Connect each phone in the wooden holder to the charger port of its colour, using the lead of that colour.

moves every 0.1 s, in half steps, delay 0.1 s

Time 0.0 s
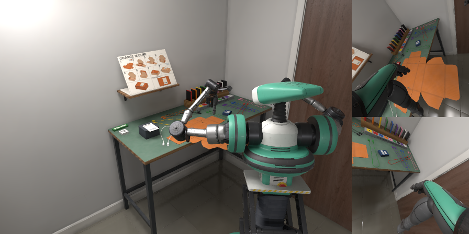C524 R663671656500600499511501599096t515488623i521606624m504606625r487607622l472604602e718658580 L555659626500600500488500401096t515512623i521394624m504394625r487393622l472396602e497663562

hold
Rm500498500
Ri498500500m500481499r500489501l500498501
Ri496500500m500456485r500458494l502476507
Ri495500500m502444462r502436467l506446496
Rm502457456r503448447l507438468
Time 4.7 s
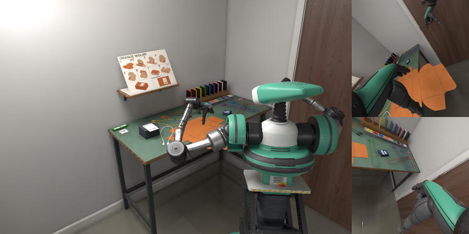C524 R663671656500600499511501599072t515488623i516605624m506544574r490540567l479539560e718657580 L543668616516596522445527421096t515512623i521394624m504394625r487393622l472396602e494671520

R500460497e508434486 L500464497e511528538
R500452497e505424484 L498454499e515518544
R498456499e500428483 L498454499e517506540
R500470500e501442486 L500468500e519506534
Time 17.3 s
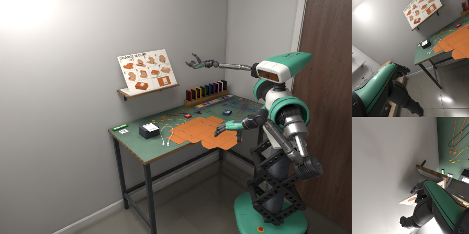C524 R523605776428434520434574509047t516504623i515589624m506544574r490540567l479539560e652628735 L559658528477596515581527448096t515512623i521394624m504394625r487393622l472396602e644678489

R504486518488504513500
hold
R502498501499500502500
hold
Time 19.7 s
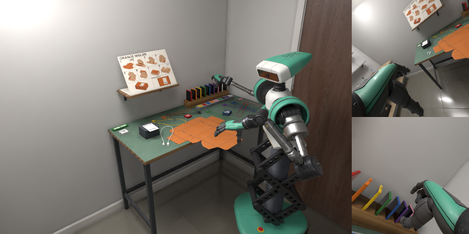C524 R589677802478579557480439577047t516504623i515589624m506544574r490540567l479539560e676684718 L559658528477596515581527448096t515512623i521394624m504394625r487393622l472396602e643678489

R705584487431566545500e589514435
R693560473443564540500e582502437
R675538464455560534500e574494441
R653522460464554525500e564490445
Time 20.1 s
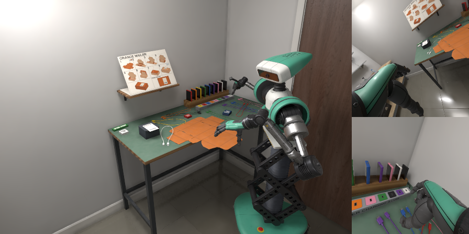C524 R630691797470590532534479592047t516504623i515589624m506544574r490540567l479539560e694686703 L559658528477596515581527448096t515512623i521394624m504394625r487393622l472396602e643678489

R627510461471546518500e552486454
R601502466479536514500e540484463
R573498473486528509500e530486473
R543496482491518506500e518492483
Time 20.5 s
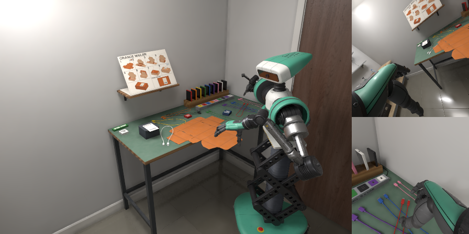C524 R653692789467591526560498580047t516504623i515589624m506544574r490540567l479539560e703683695 L559658528477596515581527448096t515512623i521394624m504394625r487393622l472396602e643678489

R519498492e508496493
Re503498500
hold
hold
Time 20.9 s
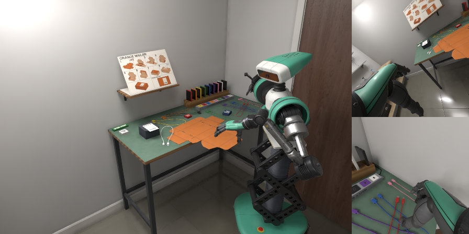C524 R655692788467591525563501578047t516504623i515589624m506544574r490540567l479539560e704682694 L559658528477596515581527448096t515512623i521394624m504394625r487393622l472396602e643678489

R494500498
R467502490500496500500
R433504482500494500500
R400506473501490498500e478500533
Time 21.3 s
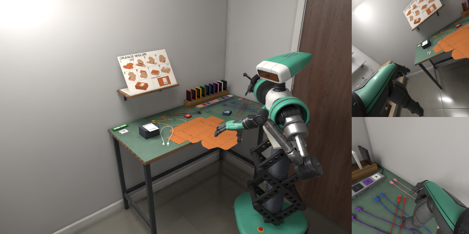C524 R649692786467591525561501579047t516504623i515589624m506544574r490540567l479539560e702683696 L559658528477596515581527448096t515512623i521394624m504394625r487393622l472396602e643678489

R382508467500488497500e472496544
R375508463498488499500e463494552
R374508465500488500500e455494556
R374508465500486500500e448490559
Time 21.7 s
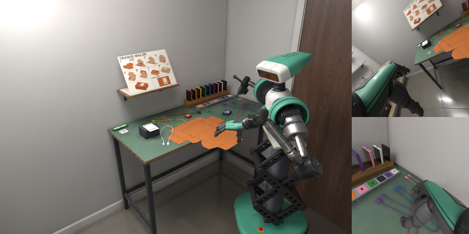C524 R623694778466591522554500584047t516504623i515589624m506544574r490540567l479539560e695682706 L559658528477596515581527448096t515512623i521394624m504394625r487393622l472396602e643678489

R375508466500486500500e442486561
R374506468500486500500e434482561
R374506468499486502500e427476560
R374506468499486502500e423468559
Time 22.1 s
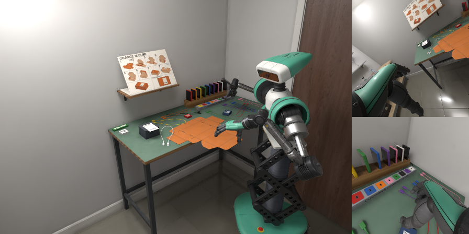C524 R596696771464591519545500589047t516504623i515589624m506544574r490540567l479539560e681678719 L559658528477596515581527448096t515512623i521394624m504394625r487393622l472396602e644678489

R375508466500486500500e418460556
R377506467500486500500e416450552
R386504469499488502500e418438546
R412504477499490502500
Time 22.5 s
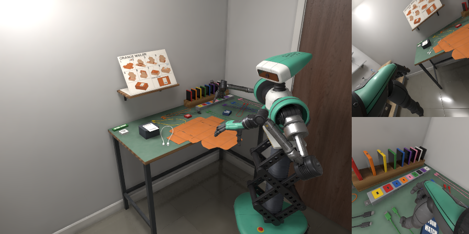C524 R571698764463592516537499593047t516504623i515589624m506544574r490540567l479539560e663667731 L559658528477596515581527448096t515512623i521394624m504394625r487393622l472396602e644678489

R444500485
R473500492499496502500
hold
hold
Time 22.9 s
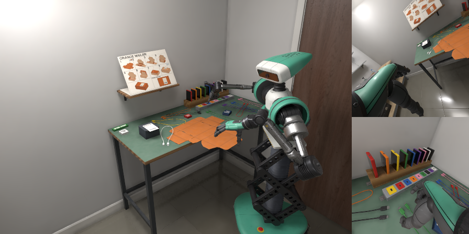C524 R563698762462592514535499594047t516504623i515589624m506544574r490540567l479539560e657661733 L559658528477596515581527448096t515512623i521394624m504394625r487393622l472396602e644678489

R500500500
B500500499
B501499491
B504497475
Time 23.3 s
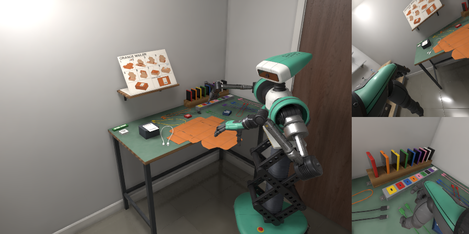C524 R564698763462592515535500594047t516504623i515589624m506544574r490540567l479539560e658661733 L558658529477596515581527448096t515512623i521394624m504394625r487393622l472396602e642678489

B506494457
B508492443
B509491435
B509491433
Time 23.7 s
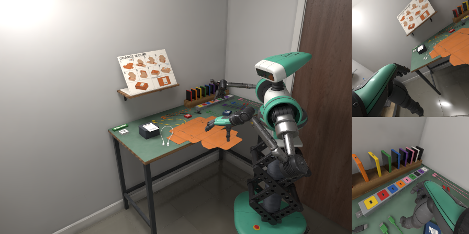C524 R586698779465592520549500587047t516504623i515589624m506544574r490540567l479539560e675661735 L545658549480596519572527436096t515512623i521394624m504394625r487393622l472396602e622678496

B508491436
B507493445
B505495460
B503497478
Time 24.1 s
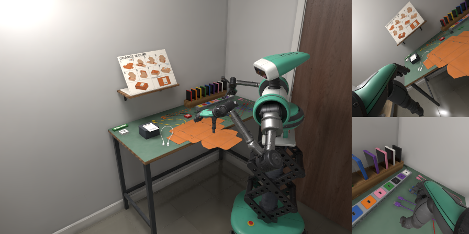C524 R612698792469592525562500578047t516504623i515589624m506544574r490540567l479539560e693662734 L534658571483596521560527425096t515512623i521394624m504394625r487393622l472396602e602678506

hold
hold
hold
hold
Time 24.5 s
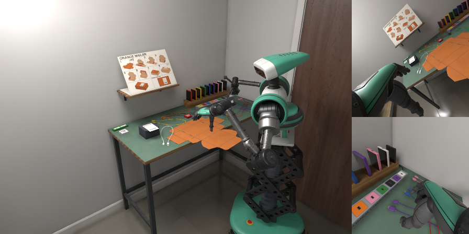C524 R614698792469591526563500577047t516504623i515589624m506544574r490540567l479539560e694662734 L533658572483596522560527424096t515512623i521394624m504394625r487393622l472396602e600678507

hold
R496520505
R494540508
R492558511
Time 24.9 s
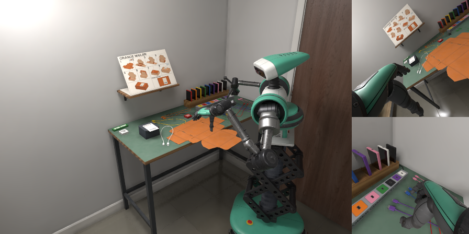C524 R614702793469592526563500577047t516504623i515589624m506544574r490540567l479539560e693661734 L533658573483596522560527424096t515512623i521394624m504394625r487393622l472396602e600678507

R489568512
R489570512e484486511
R489564512e483490510
R493548510e488504503
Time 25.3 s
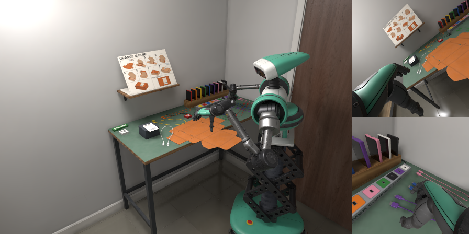C524 R611716795469592526563500577047t516504623i515589624m506544574r490540567l479539560e690659736 L533658573483596522560527424096t515512623i521394624m504394625r487393622l472396602e600678507

R495530506e493512500
R499516502
hold
R498498499
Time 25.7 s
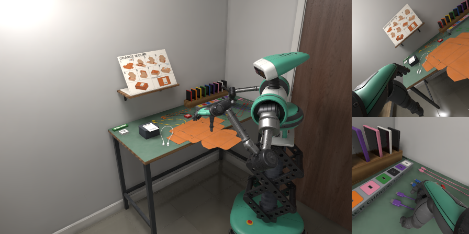C524 R611721796469591526563500577047t516504623i515589624m506544574r490540567l479539560e688661736 L533658573483596522560527424096t515512623i521394624m504394625r487393622l472396602e600678507

hold
R496498499499498502500
R476496502492498507500
R456494502486500512500
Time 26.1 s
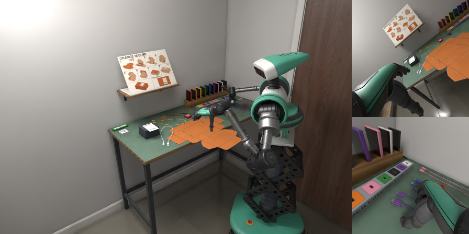C524 R609720796467591524563503578047t516504623i515589624m506544574r490540567l479539560e688662736 L533658572483596522560527424096t515512623i521394624m504394625r487393622l472396602e600678507

R448496503485500514500
R453502502486498512500
R472512501
R492516501
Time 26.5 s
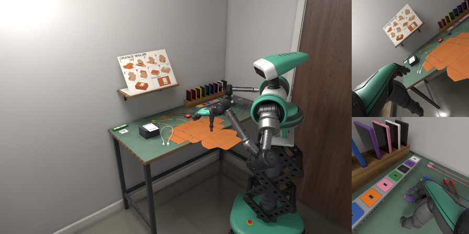C524 R599721796460590515562515577047t516504623i515589624m506544574r490540567l479539560e681670735 L533658573483596522560527424096t515512623i521394624m504394625r487393622l472396602e600678507

R508512509
R517504518
R520500523
R518500523499500502500
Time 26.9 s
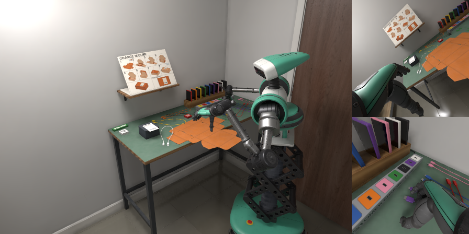C524 R602722799460590515562515577047t516504623i515588624m506544574r490540567l479539560e682669735 L533658572483596522560527424096t515512623i521394624m504394625r487393622l472396602e600678507

R511502516
Rt500502498i500499495
R500504500502500497500t500506493i500494487
R497506498505500496500t500512484i501490484
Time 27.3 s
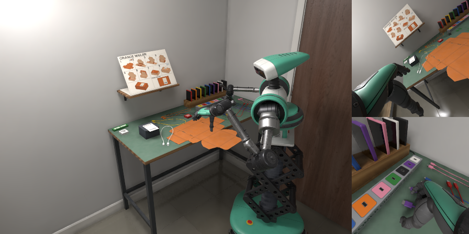C524 R603723801460590515562514578043t516506621i515585619m506544574r490540567l479539560e682669735 L533658572483596522560527424096t515512623i521394624m504394625r487393622l472396602e600678507

R496508499505500496500t500511485i501490488
R496510499505500496500t500511490i501490495
R497510500505500496500t501509496i501491499
R498512499505500496500t501505499i501495500
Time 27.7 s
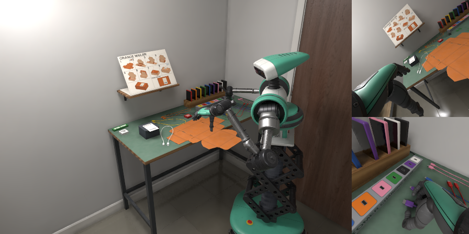C524 R602725801462591519562510578022t516520607i517571608m506544574r490540567l479539560e681671735 L533658573483596522560527424096t515512623i521394624m504394625r487393622l472396602e600678507

R499512502505500496500i500497500
R499512502506500495500i500499500
R499508502506500495500t500501500
R500504500505502496500t500501500
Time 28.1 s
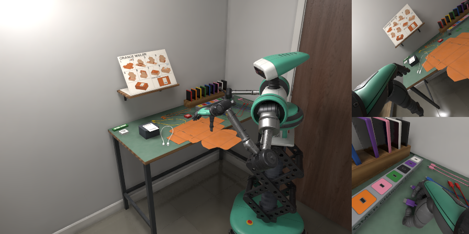C524 R602727802465591522562504578018t517523606i517569608m506544574r490540567l479539560e680673734 L533658573483596522560527424096t515512623i521394624m504394625r487393622l472396602e600678507

R500502500505502496500t500503500i501496499m500500499r500500499l500500499
R500502500505500496500t500502500i500499500m501500500l500501500
Rt500503499i500497499
Rt500501500i499502500m500500501l500500501
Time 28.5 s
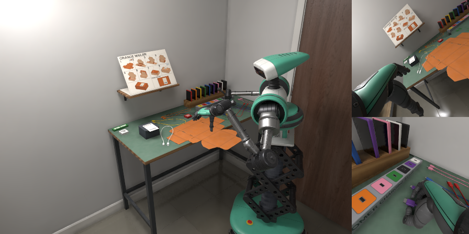C524 R602728802468591525562500578015t517525606i517567607m507544574r490540566l479539559e679673734 L533658573483596522560527424096t515512623i521394624m504394625r487393622l472396602e600678507

R500504500
R500508500t500499501
Ri500501501
hold
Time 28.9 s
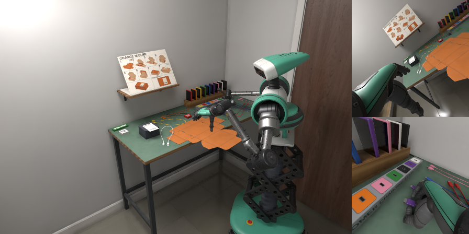C524 R602728802467591526562500578015t517526606i517568607m506544575r490540566l478539560e679674734 L533658572483596522560527424096t515512623i521394624m504394625r487393622l472396602e600678507

R500506500
Rt500499501
Rt500501501i500498501
Rt500502500i500498500m500500499l500500499
Rt500505499i500495499m500500497r500500498l501500497
Rt501508497i501493497r500500497
Rm500500497r500500497
Rt500505499i501495499m500500497r500500497l501500497
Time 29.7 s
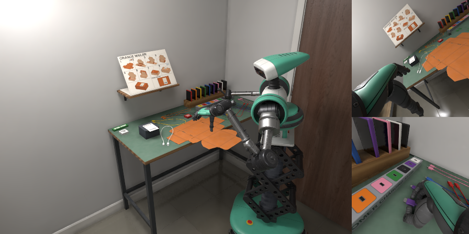C524 R602728802467591525562500578007t518531605i518563606m506543572r490540564l479539557e679674734 L533658572483596522560527425096t515512623i521394624m504394625r487393622l472396602e600678507

Rt500503500m500500497r500500497
Rt500503500i500497500m500500497
Rt500504499i500496499m500500497r500500497l500500498
Rt500505499i501495499m500500497l500500498
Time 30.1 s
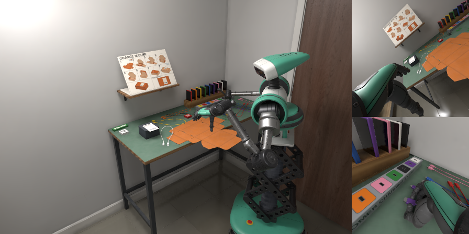C524 R602728802467591526562500578004t518533605i518561606m506544568r490540561l479539555e679674734 L533658572483596522560527424096t515512623i521394624m504394625r487393622l472396602e600678507

Rm500500497r500501497l500501498
R500502500t500506498i501493498m500500497l500501498
R500490500t500507497i501493497
R501474498t500508497i501492497m500501498r500501499l500501499
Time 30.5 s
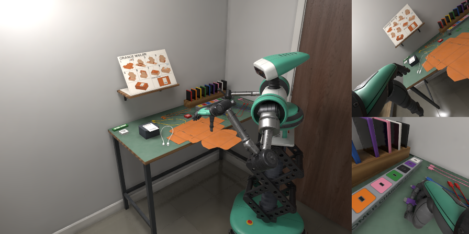C524 R602728802468591525562500578003t518534605i518561607m506544564r490541558l479540552e679673734 L533658572483596522560527424096t515512623i521394624m504394625r487393622l472396602e600678507

R502454497i501493497e510472510
R506440492500500497500t500504498i500495498m500501499r499501499l500501499e513462512
R514426485499498494500t500503499i500496498r499501499
R520422483498494489500i501496498
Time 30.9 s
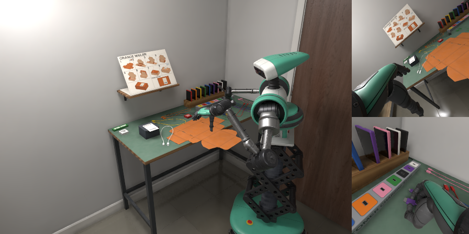C524 R603718801469592525562500578004t518534606i518561607m506545563r490542557l478541551e682666736 L533658573483596522560527424096t515512623i521394624m504394625r487393622l472396602e600678507

R524432491498484476500t501504499i501495498
R526450502499476462500t501505498i501494497r500501500
R524462511500472453500i501495498
R524470515498470449500t500504498i501496498
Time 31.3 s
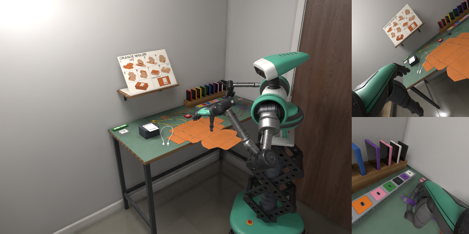C524 R609706799485596522550489586004t518534606i518561607m506545563r490542556l478541551e684657739 L533658572483596522560527424096t515512623i521394624m504394625r487393622l472396602e600678507

R524474518500468447500
R524476518500468447500
R524476515500468447500t500505498i500495497
R525478514500468447500t501506498i501494497
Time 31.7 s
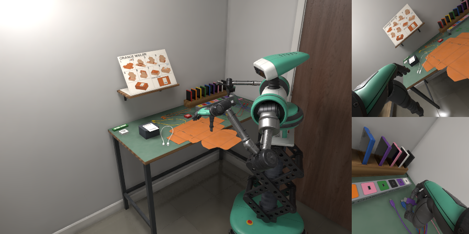C524 R615700803517596522522475594004t518534606i518561607m506545563r490543556l478541551e682656739 L533658573483596522560527424096t515512623i521394624m504394625r487393622l472396602e600678507

R525478514501468446500t500505498i501495497
R525478514501468446500t500504498i501496498
R525478514500468447500t500505498i501495498
R526478515500468447500t500503498i501496498
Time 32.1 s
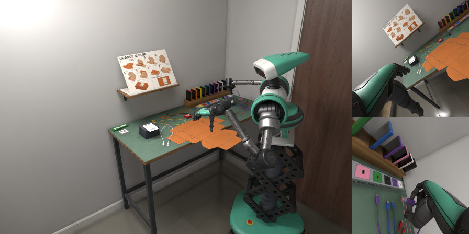C524 R622695806547583529489473596004t518534606i518561607m506545563r490543556l478541551e683653740 L533658573483596522560527424096t515512623i521394624m504394625r487393622l472396602e600678507

R526480515500468447500t500503499
R528480513500468447500i500496498m500500501
R528480513498468446500l500500501
R525482516498470449500
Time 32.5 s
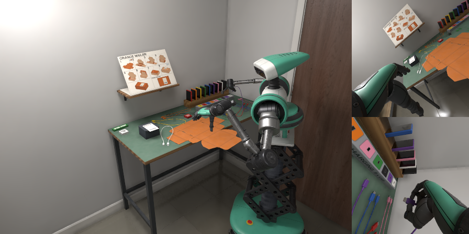C524 R628690810567561543458484589004t518534606i518561607m506545563r490543556l478541551e686646740 L533658573483596522560527424096t515512623i521394624m504394625r487393622l472396602e600678507

R513496530500474457500
R497514548498480469500
R477536573499488482500t500504498
R461550591t500505498i501495498l501500500
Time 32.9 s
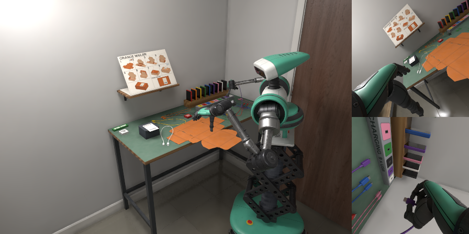C524 R630689818573541554441499581004t518533606i518561607m506545564r490543557l478541552e683652740 L533658572483596522560527425096t515512623i521394624m504394625r487393622l472396602e600678507

R455560594t500506497i501494497m500500499
R453562582t500507497i501493497
R462558561t500508496i501493496r500500499l500500499
R470552540t501509496i502492496
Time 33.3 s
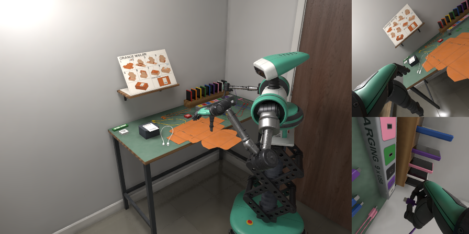C524 R621702837574540554441501580004t518534606i518561607m506545563r490543557l478541551e662670737 L533658573483596522560527424096t515512623i521394624m504394625r487393622l472396602e600678507

R482538524502498501500
R488526513i502491495
R495512506t500508497i501492496
Rt500505498i500495497
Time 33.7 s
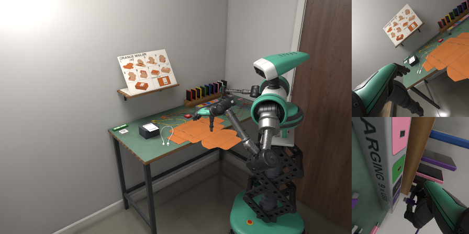C524 R617709841574540555440500580004t518534606i519561607m506545563r490543556l478541551e654672735 L533658573483596522560527424096t515512623i521394624m504394625r487393622l472396602e600678507

R500500500t500504499i500496498
Rl501500501
Rm500500501r500500501
hold
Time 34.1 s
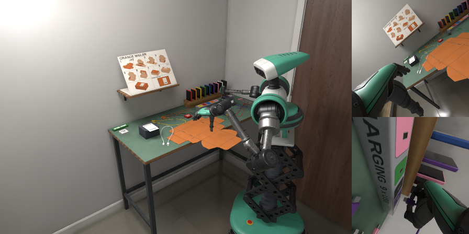C524 R617709841573540555440500580004t518534606i518561607m506545563r490543556l478541551e654672735 L533658572483596522560527424096t515512623i521394624m504394625r487393622l472396602e600678507

R501500498t500505498i501495498
R499508494497498498500i501494497
R498516489494496498500t500506497m500500499r500500499
R497518490
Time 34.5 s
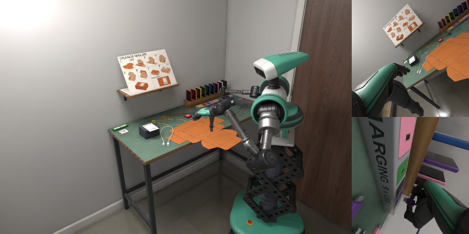C524 R617711840573540555439502579004t518534606i518561607m506545564r490543557l478541551e655672735 L533658573483596522560527424096t515512623i521394624m504394625r487393622l472396602e600678507

R500514497498498499500l500500499
R500510500
R500508500
R498508499
